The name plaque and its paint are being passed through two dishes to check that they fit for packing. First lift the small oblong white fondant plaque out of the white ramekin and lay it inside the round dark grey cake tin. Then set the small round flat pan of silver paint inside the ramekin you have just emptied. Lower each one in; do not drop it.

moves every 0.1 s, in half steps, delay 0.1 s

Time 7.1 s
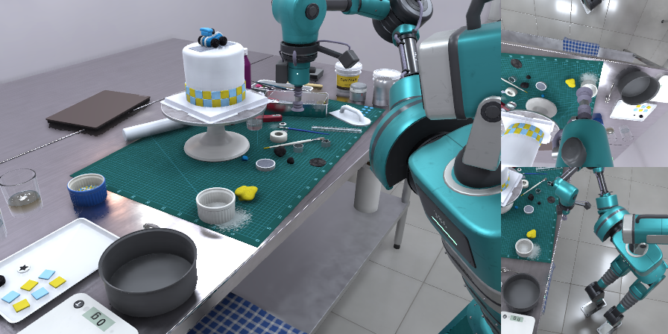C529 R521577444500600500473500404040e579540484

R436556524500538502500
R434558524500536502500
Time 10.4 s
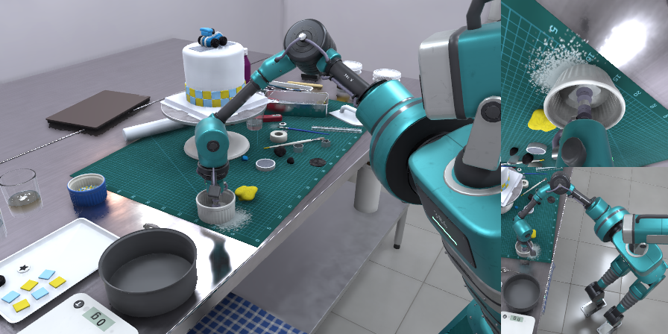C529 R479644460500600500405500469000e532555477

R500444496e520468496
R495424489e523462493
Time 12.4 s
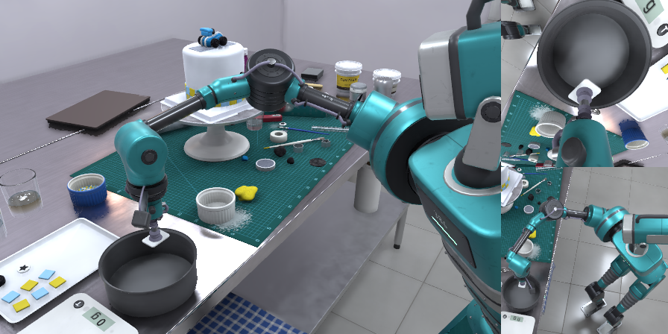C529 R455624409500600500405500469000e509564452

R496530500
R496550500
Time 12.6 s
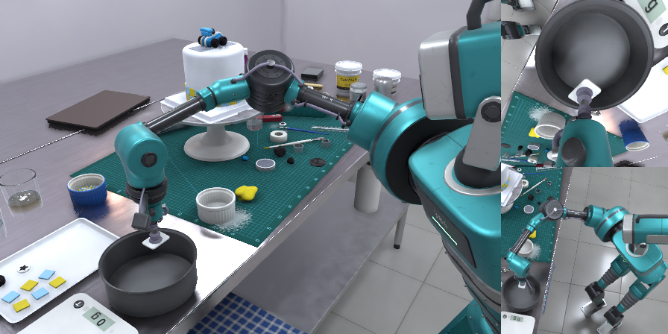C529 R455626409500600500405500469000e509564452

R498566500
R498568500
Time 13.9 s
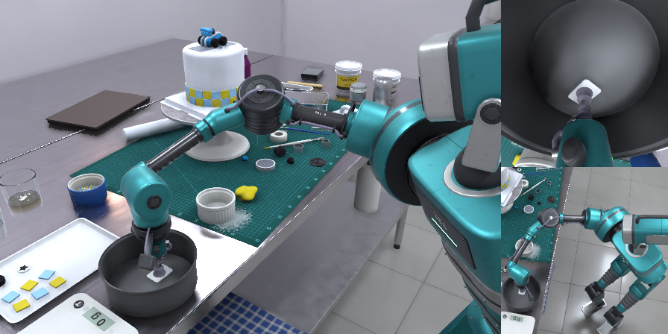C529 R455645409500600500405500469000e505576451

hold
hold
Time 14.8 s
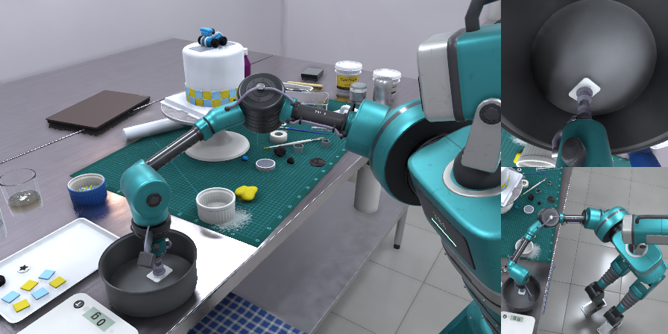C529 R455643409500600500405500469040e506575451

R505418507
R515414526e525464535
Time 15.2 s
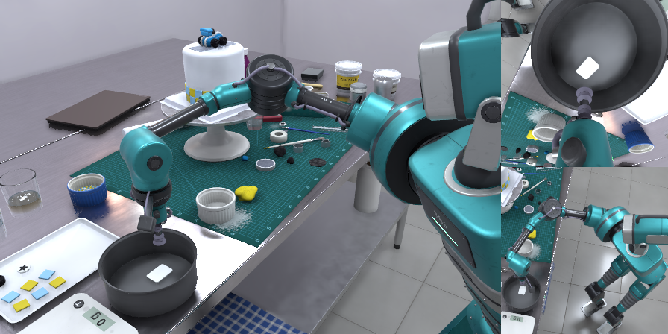C529 R457626413499600500405500469040e509567455

R547472583e552490576
R552488592
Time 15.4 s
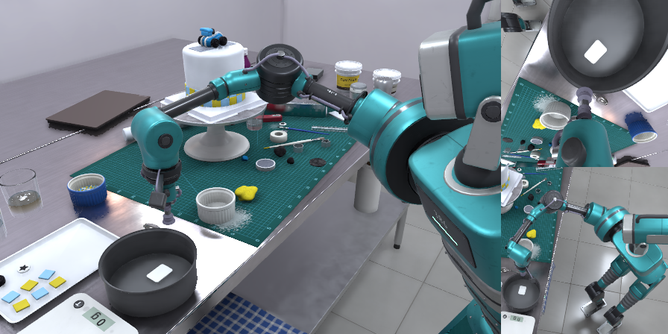C529 R461621421500600500405500469040e514564462

R552498592
R552502592
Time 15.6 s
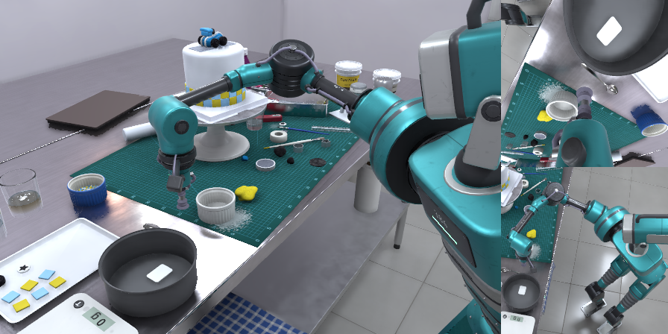C529 R467620432499600500405499469040e521564471

R552500592
R552500592
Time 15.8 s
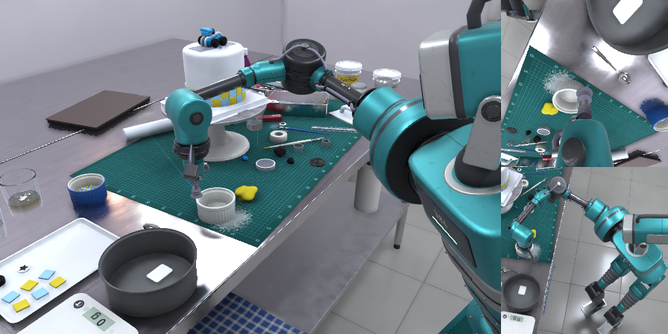C529 R473620442499600500405499469040e528565480

R552500592
R552500594
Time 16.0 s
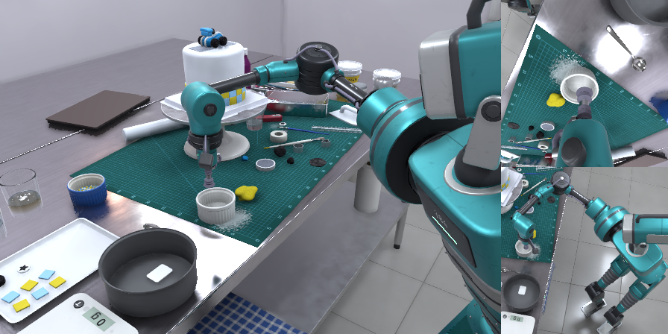C529 R479620452499600500405499469040e536568487

R552502594
R550502593
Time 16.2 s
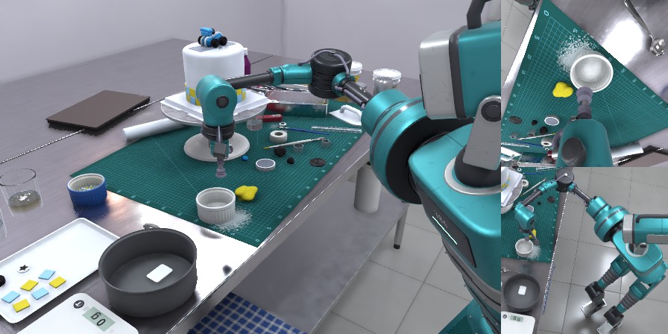C529 R484620462499600500405499469040e545573492

R550500593
R552500594
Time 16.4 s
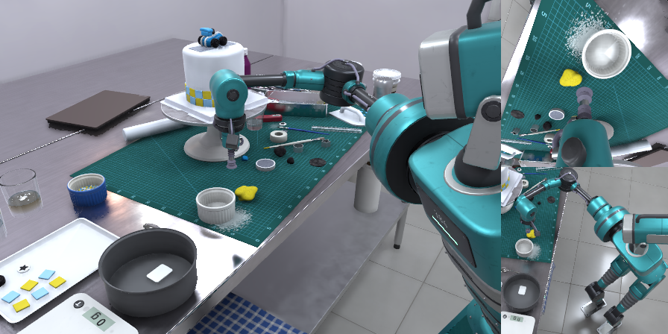C529 R490620472499600500405499468040e553580497

R552502594e558568511
R552500594
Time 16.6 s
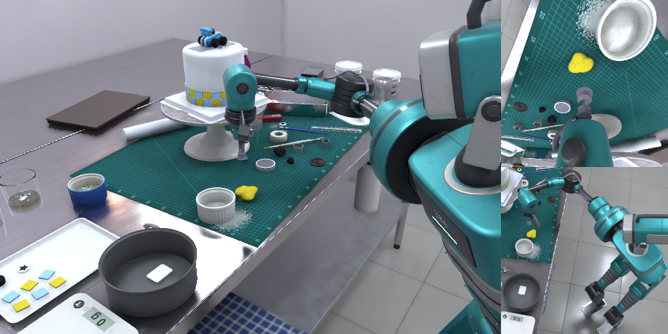C529 R496620482499600499405499468040e560589499

R552500594
R552506592e548528500
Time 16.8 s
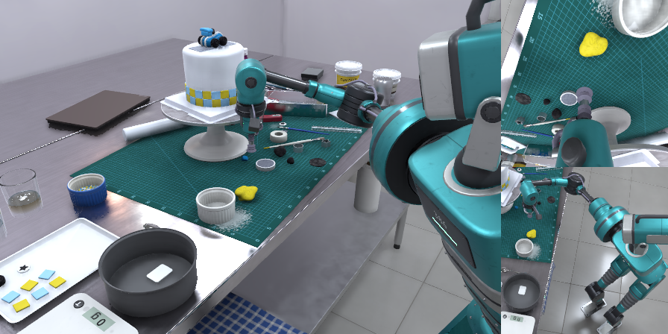C529 R501620492499600499405499468040e566595499

R550514591e546512500
R542530577e542500501
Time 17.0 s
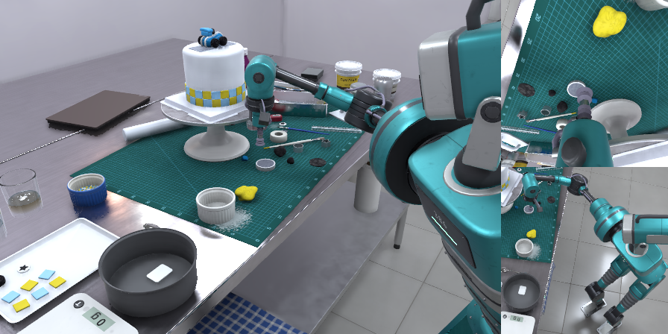C529 R507621502499600499405499469040e571599499

R531544559e536500500
R518540534
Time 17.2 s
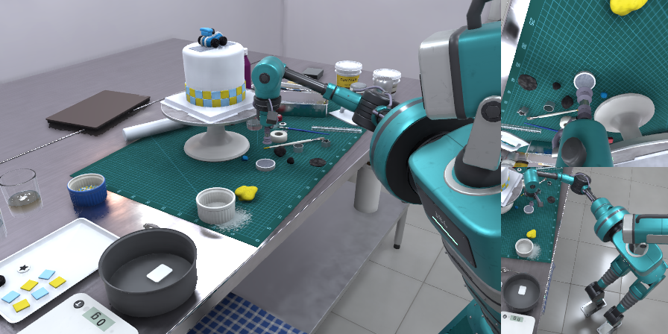C529 R511625510500600499405500469040e576600499

R508528513
R500518504
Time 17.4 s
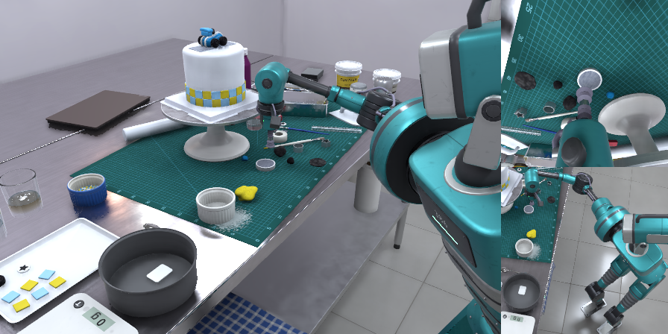C529 R513629513500600500405500469040e579600499

hold
R500502500
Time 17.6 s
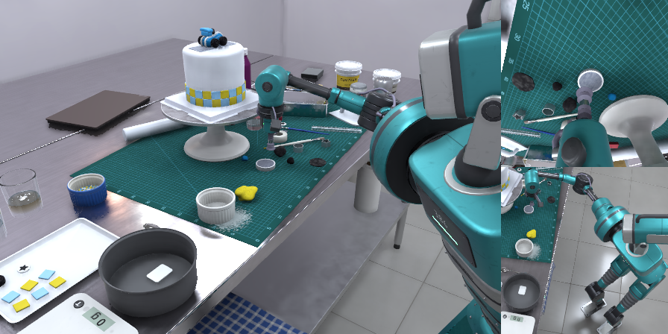C529 R513631513500600500405500469040e579601499

hold
hold
hold
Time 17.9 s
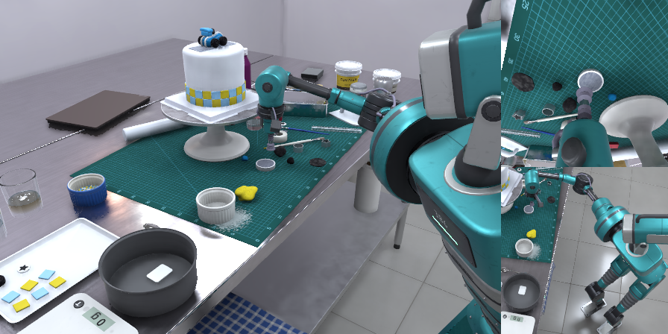C529 R513631513500600500405500469040e580601499

R495512505
R491526507500500500460
R493540507
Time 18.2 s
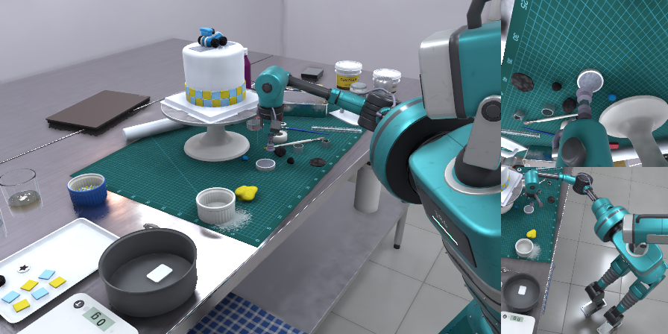C529 R512632513500600500405500469040e579601499

R495546505
R496538502
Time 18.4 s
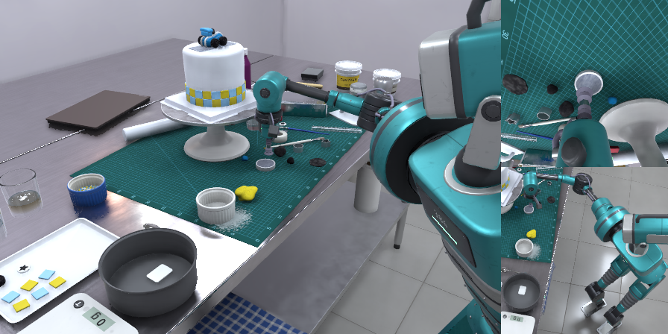C529 R511636514500600500405500469000e579601499

R498524500
R500518500
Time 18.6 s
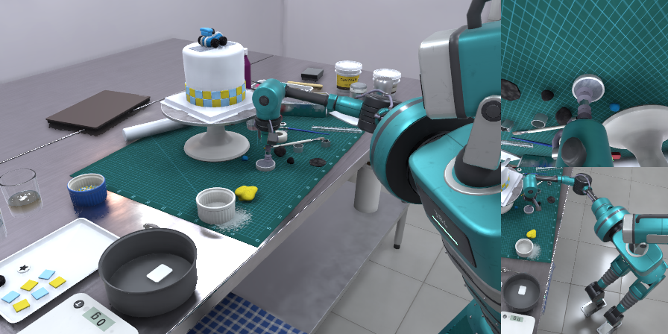C529 R511640515500600500405500469000e579601499

R500514500
hold
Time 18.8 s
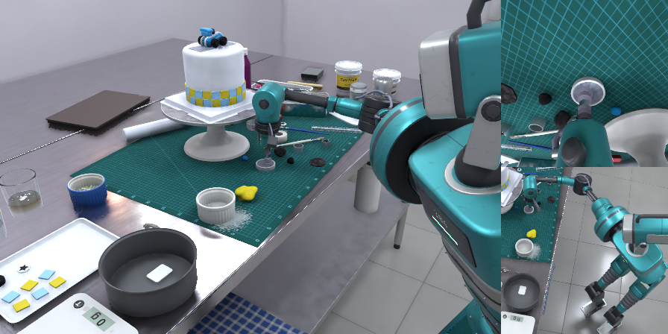C529 R511643515500600500405500469000e579602499

hold
R500488500
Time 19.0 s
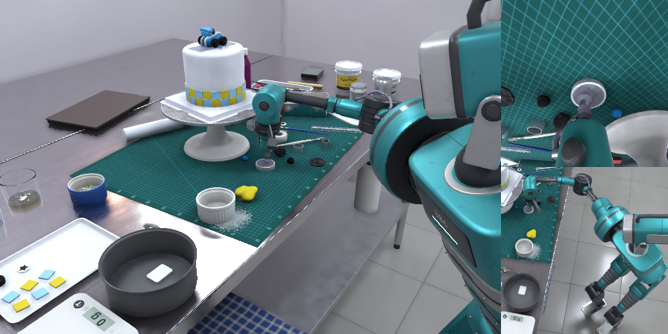C529 R511643515500600500405500469000e579602499

R500470500
R498444496
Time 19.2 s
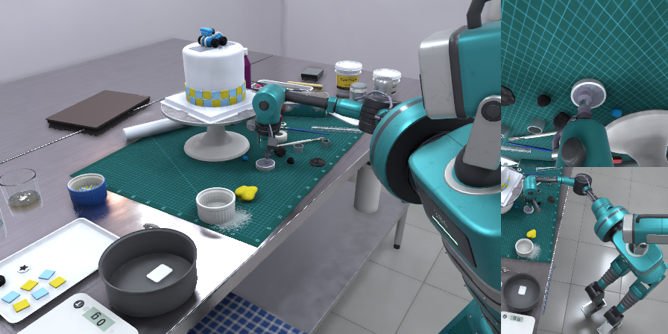C529 R511642515500600500405500469000e579602499

R495426491
R484420472
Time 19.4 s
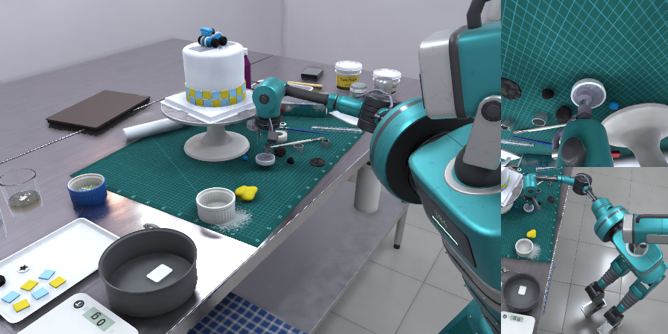C529 R511637514500600500405500469000e578601499

R474424451
R461446430
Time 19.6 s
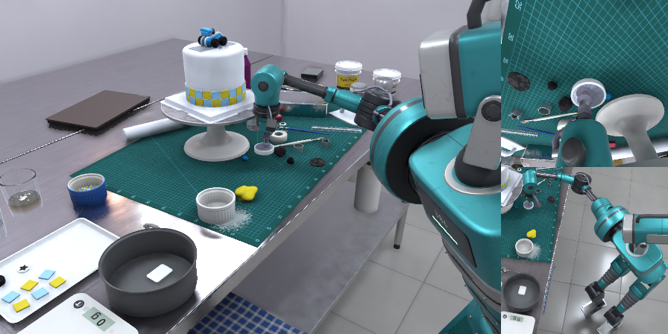C529 R509628512500600500405500469000e576599499

R453472417
R450490409
